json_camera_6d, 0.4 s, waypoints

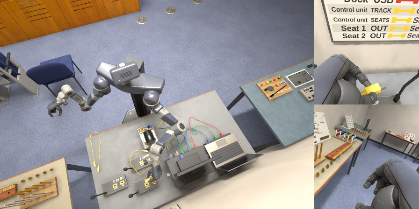R -793 84 1245, -17 77 61, -87 17 -45, 18, tips 15 24 124, 15 70 126, 6 44 74, -10 40 66, -21 39 59. L -54 520 1114, -51 65 56, -57 -75 35, 2, tips 17 -35 124, 16 -60 125, 7 -45 63, -10 -43 56, -22 -42 51. Base. Camera 1477, 0 -43 -90
{"right": {"position": [-0.793, 0.084, 1.245], "rotation": [0.456, 0.613, -0.645, -0.874, 0.171, -0.455], "gripper": 0.018, "thumb": [0.015, 0.024, 0.124], "index": [0.015, 0.070, 0.126], "middle": [0.006, 0.044, 0.074], "ring": [-0.010, 0.040, 0.066], "little": [-0.021, 0.039, 0.059]}, "left": {"position": [-0.054, 0.520, 1.114], "rotation": [-0.645, 0.144, -0.751, -0.569, -0.746, 0.345], "gripper": 0.002, "thumb": [0.017, -0.035, 0.124], "index": [0.016, -0.060, 0.125], "middle": [0.007, -0.045, 0.063], "ring": [-0.010, -0.043, 0.056], "little": [-0.022, -0.042, 0.051]}, "base": [0.000, 0.000, 0.000]}

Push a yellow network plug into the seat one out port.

{"right": {"position": [-0.796, 0.083, 1.247], "rotation": [0.455, 0.612, -0.647, -0.875, 0.172, -0.453], "gripper": 0.018, "thumb": [0.015, 0.024, 0.124], "index": [0.015, 0.070, 0.126], "middle": [0.006, 0.044, 0.074], "ring": [-0.010, 0.041, 0.066], "little": [-0.021, 0.039, 0.059]}, "left": {"position": [-0.057, 0.518, 1.114], "rotation": [-0.646, 0.144, -0.749, -0.569, -0.745, 0.347], "gripper": 0.000, "thumb": [0.017, -0.054, 0.117], "index": [0.019, -0.039, 0.117], "middle": [0.007, -0.045, 0.063], "ring": [-0.011, -0.042, 0.056], "little": [-0.022, -0.042, 0.051]}, "base": [-0.001, -0.001, 0.000]}
